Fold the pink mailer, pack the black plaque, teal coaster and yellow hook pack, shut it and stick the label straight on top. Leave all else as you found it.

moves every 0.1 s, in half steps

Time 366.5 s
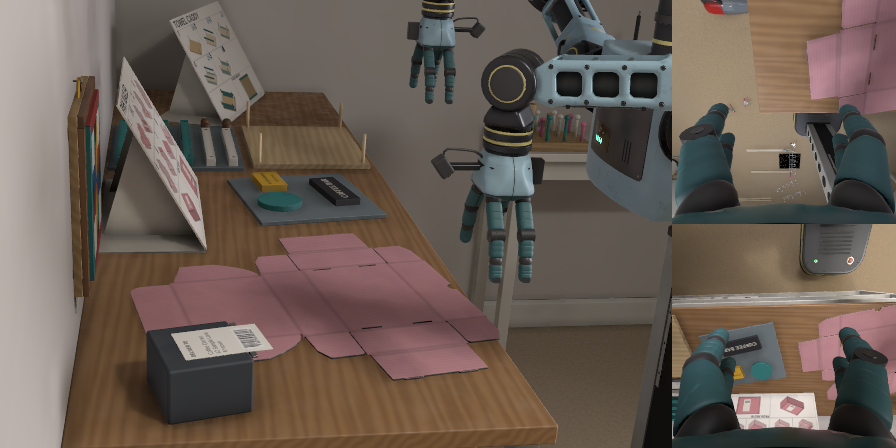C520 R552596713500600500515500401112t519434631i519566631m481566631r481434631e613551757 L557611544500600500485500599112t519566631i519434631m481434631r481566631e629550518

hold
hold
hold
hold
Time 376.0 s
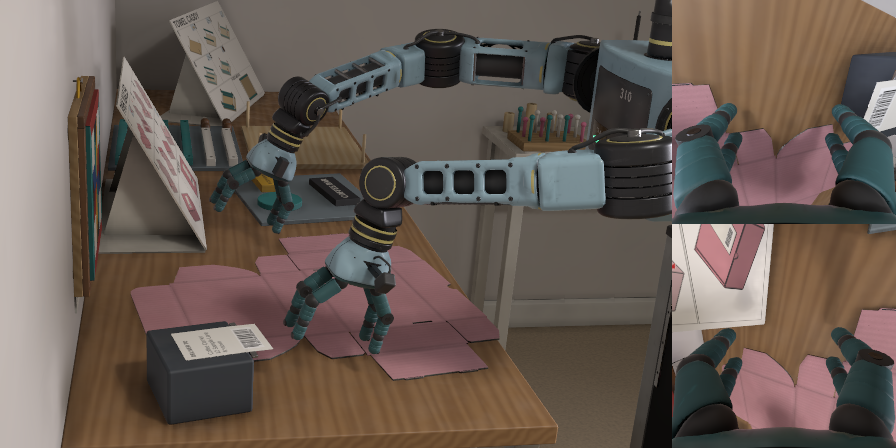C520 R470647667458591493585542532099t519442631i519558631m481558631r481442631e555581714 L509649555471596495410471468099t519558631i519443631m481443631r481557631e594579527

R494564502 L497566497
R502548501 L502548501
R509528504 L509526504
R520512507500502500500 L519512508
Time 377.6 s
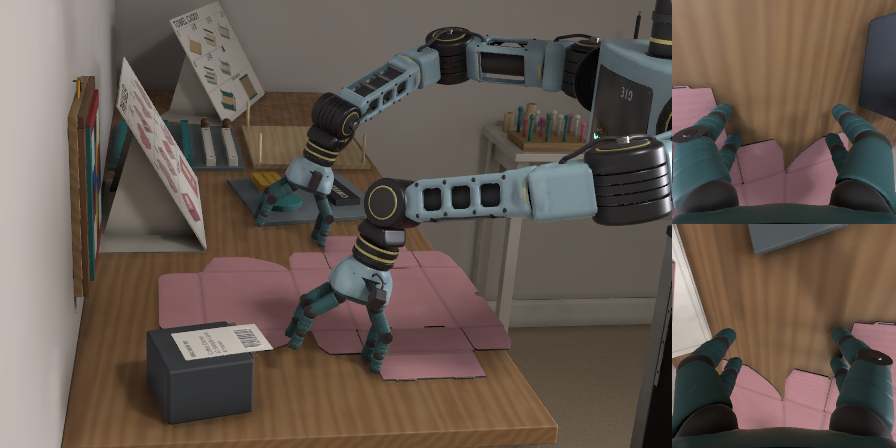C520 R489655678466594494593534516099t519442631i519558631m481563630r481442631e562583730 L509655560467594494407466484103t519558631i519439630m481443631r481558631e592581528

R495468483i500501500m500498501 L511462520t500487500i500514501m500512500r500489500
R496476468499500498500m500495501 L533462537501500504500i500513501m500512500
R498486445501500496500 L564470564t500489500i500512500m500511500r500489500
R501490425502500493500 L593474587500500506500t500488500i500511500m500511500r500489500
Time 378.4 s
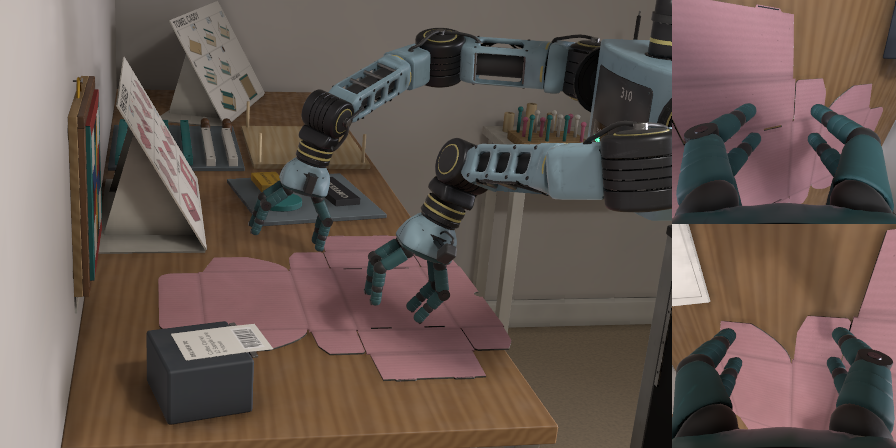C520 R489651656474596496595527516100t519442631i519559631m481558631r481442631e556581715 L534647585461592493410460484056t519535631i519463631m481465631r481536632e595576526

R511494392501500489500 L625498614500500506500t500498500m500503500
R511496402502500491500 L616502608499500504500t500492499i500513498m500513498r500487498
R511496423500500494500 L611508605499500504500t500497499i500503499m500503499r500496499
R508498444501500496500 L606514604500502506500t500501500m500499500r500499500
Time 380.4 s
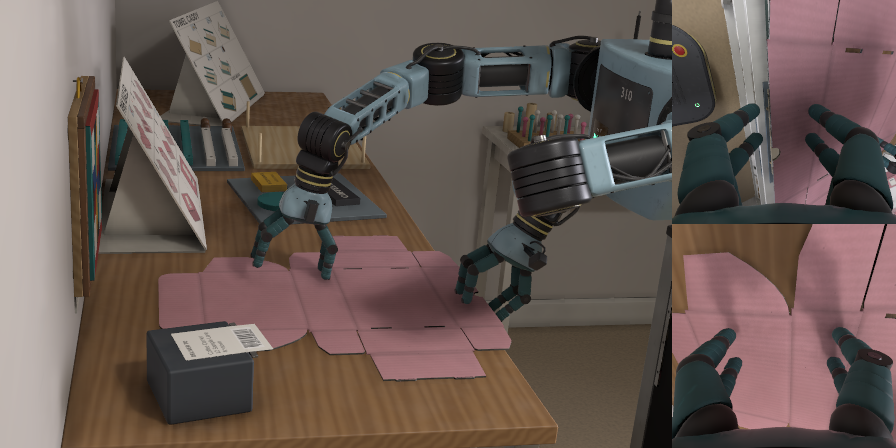C520 R492656636479598497596521516100t519442631i519558631m481558631r481442631e553585694 L569662619454588492413453485050t519533631i519467631m481467631r481533631e575589555

R502514501 L474502495
L478480495
L482456496
L479430497501500496500
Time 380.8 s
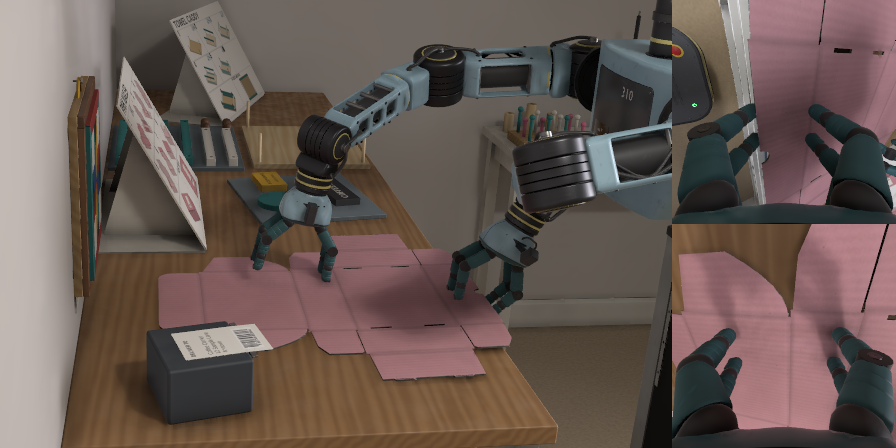C520 R492657636480598497597520516100t519442631i519558631m481558631r481442631e553585693 L566658618454588492413453485051t519533631i519466631m481466631r481533631e576587552

L470412496502500491500e508444469
L464402495503500487500
L459398494503500487500
L459398494503500487500i500502499
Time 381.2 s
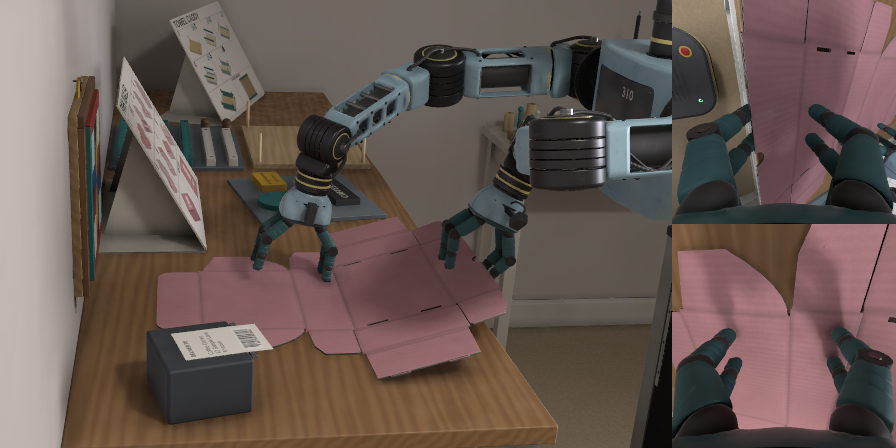C520 R492657636480598497597520516099t519442631i519558631m481558631r481442631e553585693 L561644617460591493410459485052t519533631i519465632m481465631r481533631e578579548

L457400495501500489500m500503500
Ri500500499 L453404494501500489500i500503499
R502506501i500501499 L448406493501500489500m500504500
L438408492503500489500
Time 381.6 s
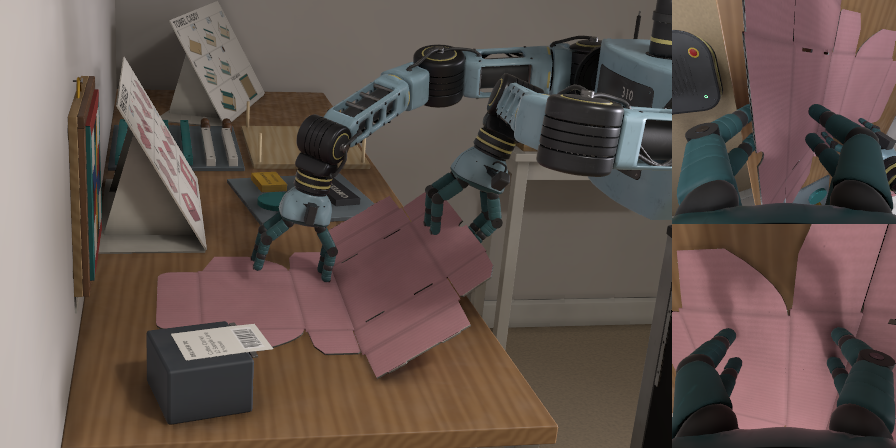C520 R492657636480598497597520516099t519442631i519557631m481558631r481442631e553585693 L553629616465594494408465485050t519533631i519467631m481466631r481533631e580572544

Ri500501500 L429410490503500487500
L420416488503500487500i500502500
Rm500499501 L418424487501500489500
L422436488502500491500
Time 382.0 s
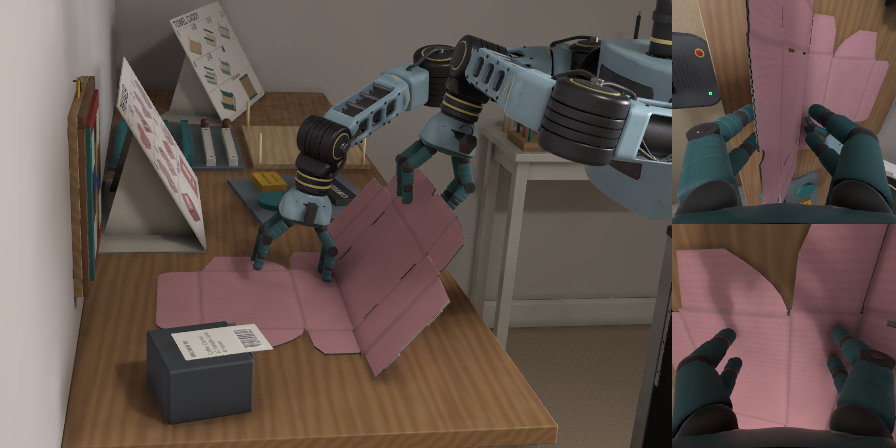C520 R492657636480598497597520516099t519442631i519557631m481558631r481442631e553585693 L541616614472596495405472484050t519533631i519467631m481467631r481533631e581568544

L431450489502500493500m500502500
L444464490500500494500
L459476492
Ri500502500 L491492498500500500500
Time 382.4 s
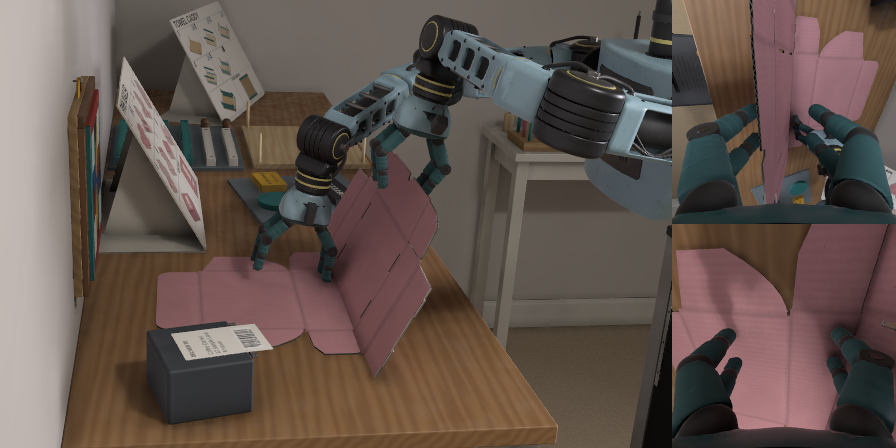C520 R492657636480598497597520516099t519442631i519558631m481558631r481442631e553585693 L532611613476597496404476484049t519533631i519468631m481467631r481533631e579566547

L526512505499500504500i500501501
Rm500499501 L561534511500500508500i500500501e510502483
L585554515499500511500e509508481
Ri500502500 L597582516497500513500m500501500
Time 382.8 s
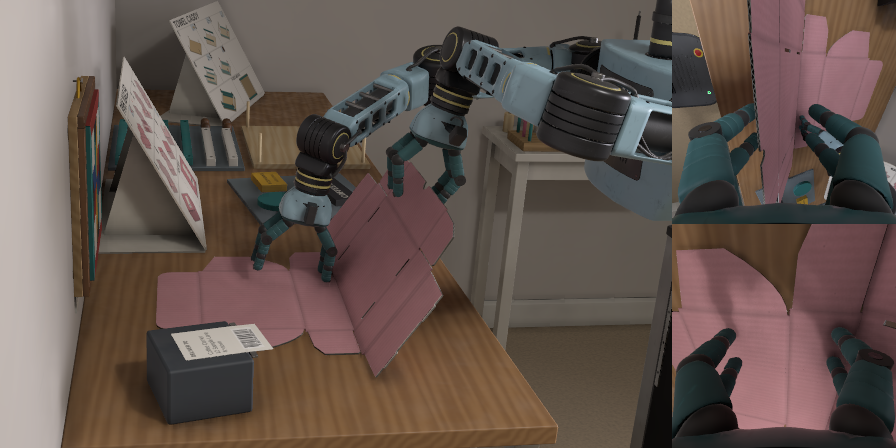C520 R492657636481598497597520516100t519442631i519558631m481558631r481442631e553586693 L541616614472596495406471484050t519533631i519467632m481468631r481533631e581566545

L602608517498500515500
L602620517498500515500
L598616518498500515500
L593588517498500515500
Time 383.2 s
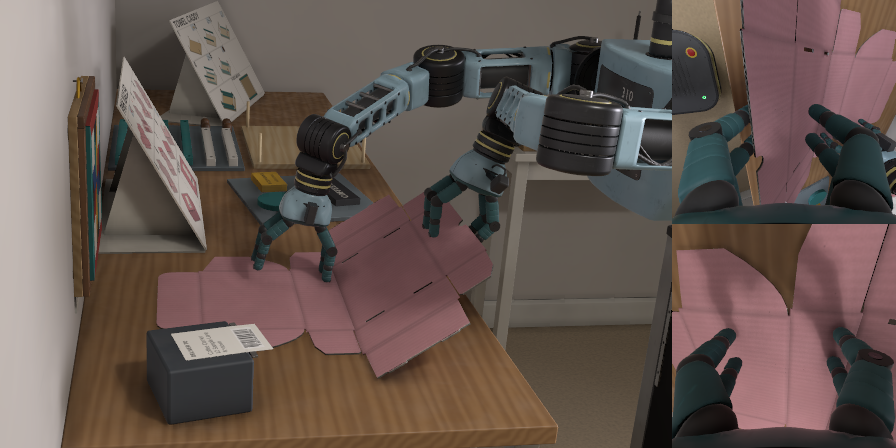C520 R492657636481598497597520516101t519442631i519559631m481559631r481442631e553586693 L556634617463593493409462485049t519533631i519468632m481468631r481533631e580572545

Rm500498500 L585556517499500513500
L574530514499500511500m500499500
Ri500499500 L561516511500500506500i500499499
L541510506499500504500
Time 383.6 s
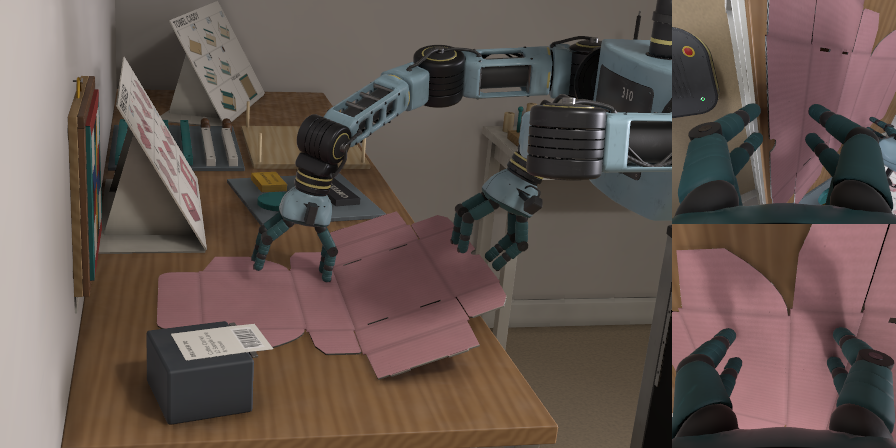C520 R492657636481598497597520516101t519442631i519559631m481559631r481442631e553586693 L567639619457590493411457485050t519533631i519467631m481468631r481533631e577575549

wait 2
Ri500498501
Rm500497501 L502500501
hold
R501500502t500506500i500493500m500492500r500506500 L501498502t500495500i500505500m500505500r500495500
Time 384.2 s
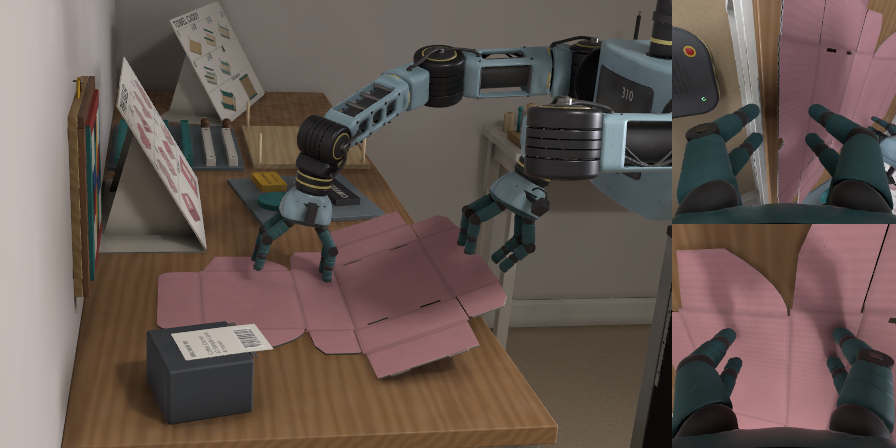C520 R492657636481598497597520516101t519442631i519559631m481558631r481442631e553586693 L569640619457590493411456485050t519533631i519467631m481467631r481533631e577576550

R504470507495500505500t500513500i500487500m500487500r500512500 L494490508499500502500
R507436513492502508500 L488480516498500507500t500495500m500505500r500495500
R513406519486502510500t500504501i500495501m500495501r500505501 L479474524499500511500t500495500i500505500m500505500r500495500
R519400526482504511500t500513500i500480500m500480500r500520500 L477474529497500513500t500495500i500505500m500505500r500495500e489478530
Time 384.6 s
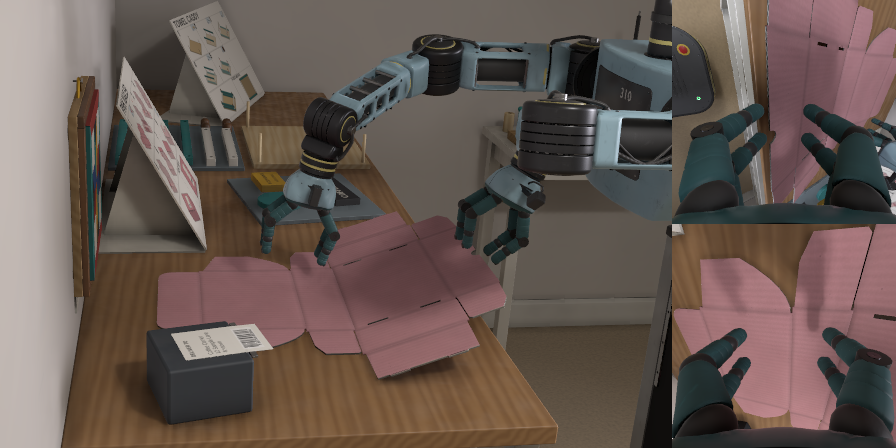C520 R493648638477597493596524514079t519453631i519548631m481547631r481452632e553582699 L566637621454588492413453485039t519527631i519472631m481473631r481528631e576575552

R523418533476512511500t500504500i500495500m500494500r500505500 L468490535498500517500t500495500m500506500r500495500
R525440541467522509500t500512499i500483499m500483499r500516499 L457508540497500519500t500495500i500505500m500506500r500495500
R530458550455538504500t500495499i500506499m500507499r500493499 L446530545497500521500t500495500i500505500m500506500r500495500
R534468557444550498500t500494500 L440546547495500522500t500495500m500506500r500495500
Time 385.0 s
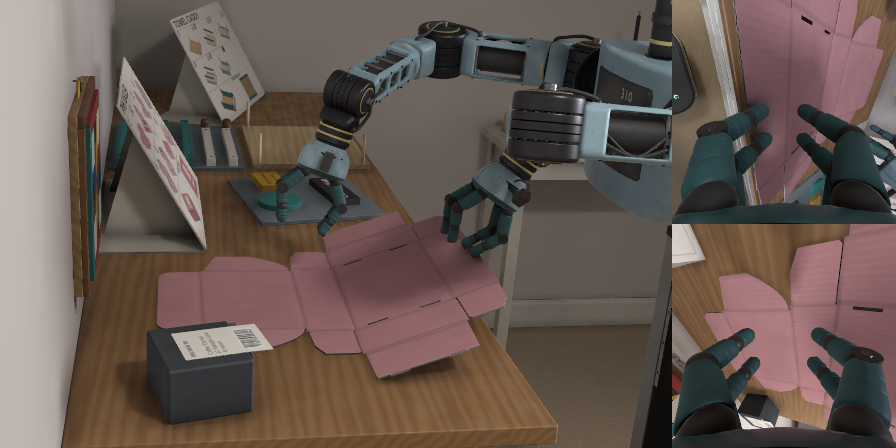C520 R496638644470593479595530497062t519460631i519538631m481537631r481462632e556577716 L559639627446583490418445486027t519521631i519478631m481479631r481522631e573574560

R538474564431564491500 L442558546497500521500t500495500i500504500m500506500r500495500
R539478568423572483500m500506500 L449564541497502521500t500495500i500504500m500506500r500495500
R537482569417576474500 L461566533499502519500t500495500i500504500m500506500r500495500
R532486566415574467500 L471566524498502517500t500495500i500504500m500506500r500495500
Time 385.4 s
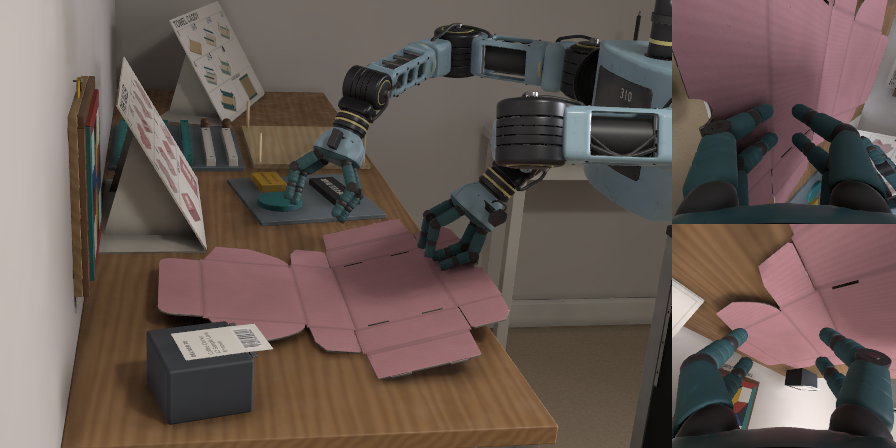C520 R502635654464582455587512452074t519454631i519545631m481545631r481455631e566581736 L550648634437577489424436487017t519515631i519482631m481486631r481517631e571579569

R524490560417568460500 L481564515499500513500t500495500i500504500m500506500r500495500
R514494552420562455500e571522566 L489560511499500511500t500495500i500504500m500506500r500495500
R499500544425554452500e551518542 L495554505t500495500i500504500m500506500r500495500
R480506534429548451500e531524523 L501544502t500495500i500504500m500506500r500495500
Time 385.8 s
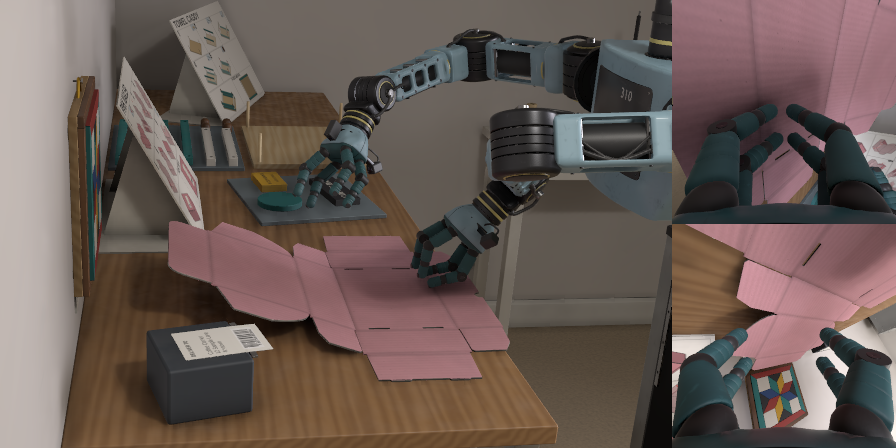C520 R504634662464567435564467431075t519454631i519545631m481546631r481454631e578585748 L548657636433573488428432488007t519509631i519486631m481493631r481511631e570584575

R457514526434544447500 L502534499t500495500i500504500r500495500
R435520521435542443500 L501526498t500496500i500504501r500495500
R417526516439538440500 Li500501502r500495500
R406530511440534437500
